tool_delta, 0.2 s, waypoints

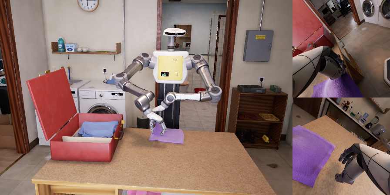R 84 636 1437, 0 100 0, 97 -1 -26, 44, tips 14 21 134, 25 81 135, 6 81 135, -11 81 132. L 84 665 1701, 0 100 0, 100 0 -6, 0, tips 18 -46 133, 26 -59 135, 7 -62 136, -11 -55 132. Base. Camera 729, 0 27 96, 100 -1 0

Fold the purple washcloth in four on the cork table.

R514485509499500498501t500500500i500499500m500500500r500501500 L500500500500500500500t505463478i494522489m498514494r500499500 B500500500
